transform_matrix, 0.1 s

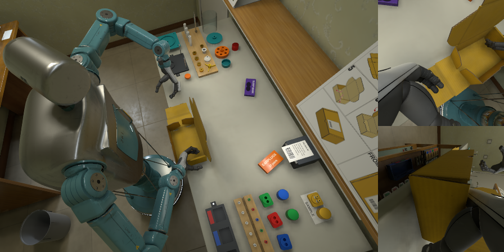R 393 -128 36, 76 -2 -64, 2 100 0, 62, tips 15 8 125, 21 86 126, 4 85 125. L 328 235 155, -67 -45 -59, -72 22 66, 69, tips 15 -5 124, 21 -89 125, 4 -88 125. Base. Camera 388 -440 993, 1 47 -88, 96 -26 -13
right matrix: -0.644 0.023 0.764 0.393 0.011 1.000 -0.021 -0.128 -0.765 -0.005 -0.645 0.036; gripper: 0.062; thumb: 0.015 0.008 0.125; index: 0.021 0.086 0.126; middle: 0.004 0.085 0.125
left matrix: 0.162 -0.720 -0.674 0.328 -0.866 0.223 -0.446 0.235 0.472 0.657 -0.588 0.155; gripper: 0.069; thumb: 0.015 -0.005 0.124; index: 0.021 -0.089 0.125; middle: 0.004 -0.088 0.125
base: 0.000 0.000 0.000

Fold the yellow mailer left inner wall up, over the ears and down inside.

right matrix: -0.634 0.022 0.773 0.394 0.011 1.000 -0.019 -0.128 -0.773 -0.003 -0.634 0.037; gripper: 0.063; index: 0.021 0.085 0.126; middle: 0.004 0.086 0.125
left matrix: 0.543 -0.620 -0.566 0.317 -0.749 -0.053 -0.660 0.247 0.379 0.783 -0.493 0.141
